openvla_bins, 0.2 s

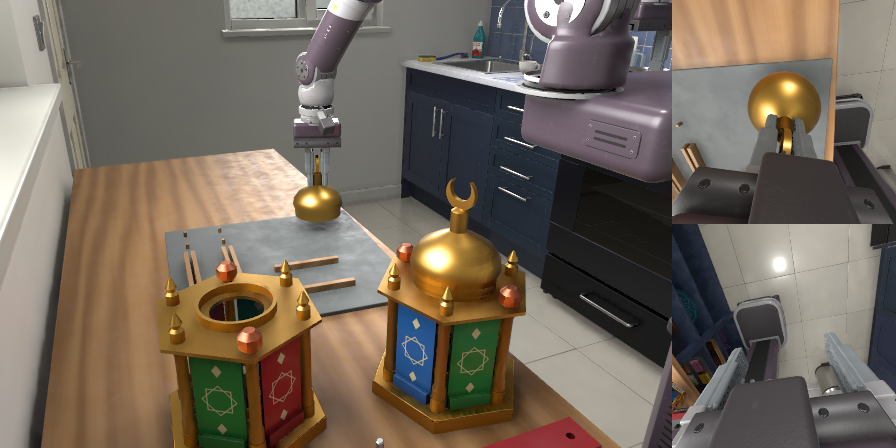R 602 -310 1086, 0 92 39, 93 -15 35, 94. L -39 -94 1134, 0 92 40, 100 -3 6, 19. Base. Camera 464, 0 -92 -39

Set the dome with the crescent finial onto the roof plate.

128 128 128 128 128 128 255 124 121 92 129 123 126 1 128 128 128
